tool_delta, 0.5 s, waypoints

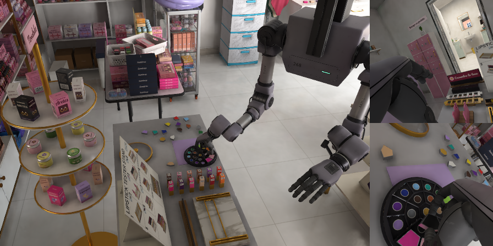R 106 1069 1231, 14 99 -10, -71 17 68, 11, tips 15 27 108, 22 62 109, 5 45 63, -12 42 56, -28 40 51. L 382 790 728, -53 84 -13, 64 49 59, 96, tips 15 12 123, 26 -105 124, 5 -106 125, -16 -106 122, -40 -102 103. Base. Camera 1102, 0 58 81, 100 0 0

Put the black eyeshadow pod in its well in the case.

R499497505500499502489t502506499i500493498m500500500r500501500l500499501 L500500500500500500500 B500500500
